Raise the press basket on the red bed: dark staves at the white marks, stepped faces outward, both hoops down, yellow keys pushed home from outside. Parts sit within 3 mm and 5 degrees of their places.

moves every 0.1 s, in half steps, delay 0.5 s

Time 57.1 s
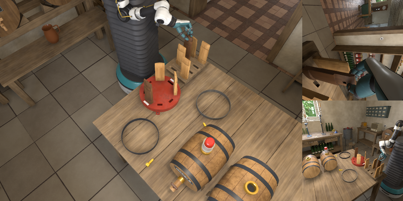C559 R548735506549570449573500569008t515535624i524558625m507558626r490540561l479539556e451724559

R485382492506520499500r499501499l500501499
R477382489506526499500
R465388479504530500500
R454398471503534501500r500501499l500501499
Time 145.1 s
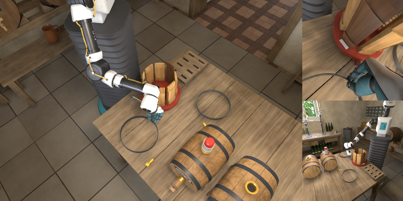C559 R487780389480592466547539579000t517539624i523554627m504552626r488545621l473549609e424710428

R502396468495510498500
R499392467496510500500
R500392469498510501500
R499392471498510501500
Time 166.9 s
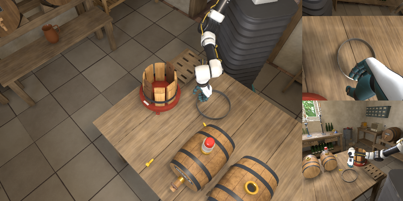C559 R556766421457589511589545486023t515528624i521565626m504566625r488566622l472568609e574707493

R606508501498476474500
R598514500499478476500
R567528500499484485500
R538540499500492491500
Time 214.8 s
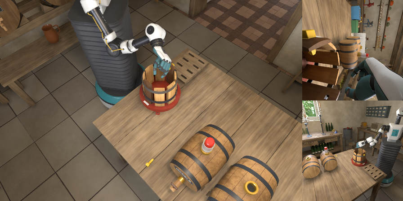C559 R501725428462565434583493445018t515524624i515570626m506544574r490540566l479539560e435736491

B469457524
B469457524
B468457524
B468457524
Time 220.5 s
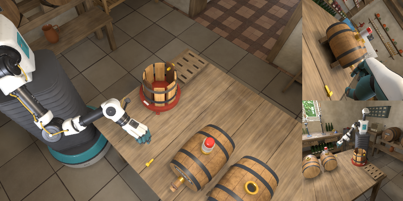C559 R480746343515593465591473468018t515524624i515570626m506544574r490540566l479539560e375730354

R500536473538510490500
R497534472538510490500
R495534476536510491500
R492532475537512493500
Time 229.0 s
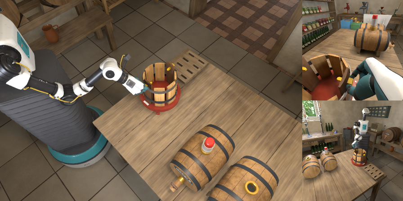C559 R482741420542582539566501425007t516531624i516560625m507545563r490543556l478542551e376742411

Ri499502500m500500506r500499504l501498505
Rm500500506r500500503l500500502
Rt499500500m500500502r500500502l500500502
R490494494m499500502r500500502
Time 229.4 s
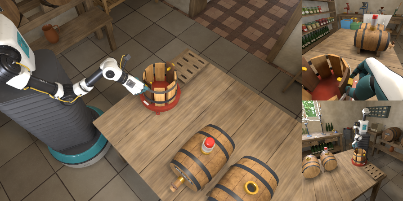C559 R482741420542582539566501425014t516526624i516566625m507545564r490542557l478541551e376742411

R478488482m499500502r500500502
R466478472r500500502l500500502
R461466466m500500502r500500502
R462454468l501500501
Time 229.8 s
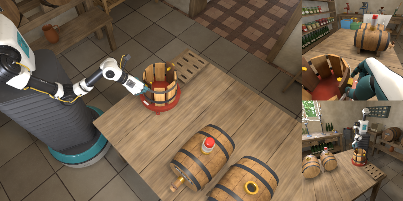C559 R482741420542582539566501425017t516525624i515569625m507543571r490540562l478539556e376742411

R467446474
R471440478501500502500
R474438479
R473436478
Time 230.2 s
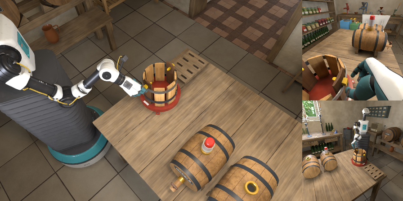C559 R479739416542582539566501425017t515525624i515569625m506543573r490540565l478539558e374743409

R473436478
R471436478
R471438478
R474442479
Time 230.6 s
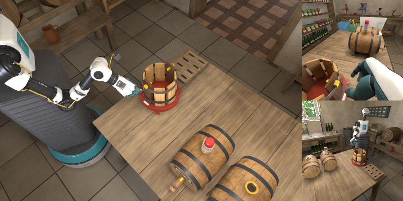C559 R473730411542582539566502425017t515525624i515569625m506543574r490540566l479539559e375743404

R478446482
R480458487
R488476495
hold
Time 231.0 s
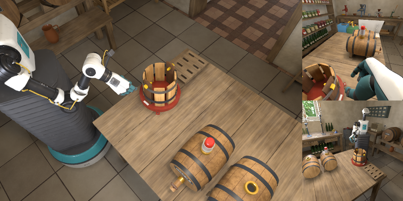C559 R467717405542582539566502425017t515525624i515569625m506543574r490540566l479539559e380741399

hold
hold
R496496502
hold
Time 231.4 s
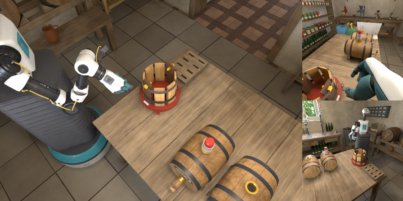C559 R464708402542582539566502425017t515525624i515569625m506543574r490540566l479539559e386737395

hold
hold
hold
hold
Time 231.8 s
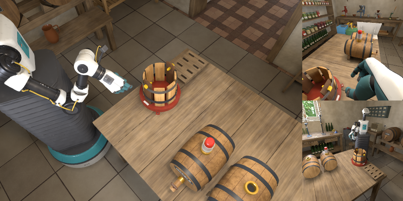C559 R463708402542582539566502425017t515525624i515569625m506543574r490540566l479539559e386737395

hold
hold
hold
hold
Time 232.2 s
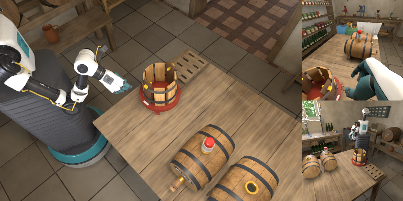C559 R463708402542582539566502425017t515525624i515569625m506543574r490540566l479539559e386737395

done
